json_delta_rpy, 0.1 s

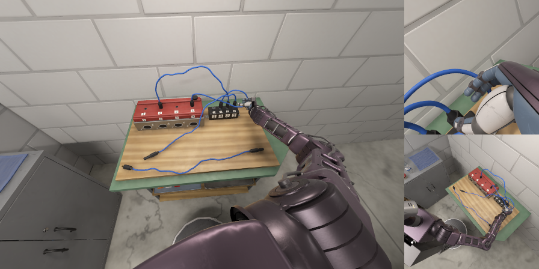R 577 -502 147, 87 28 -40, 27 -96 -8, 31, tips 13 18 105, 20 61 105, 5 61 105, -9 34 56, -18 33 50. Base. Head -25 52. Camera 118 -36 645, 55 -26 -79, -43 -90 0

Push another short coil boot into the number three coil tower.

{"arm": {"position": {"x": -0.6, "y": 1.5, "z": 0.0}, "rotation": {"roll": 0.1, "pitch": 0.0, "yaw": 0.5}}}
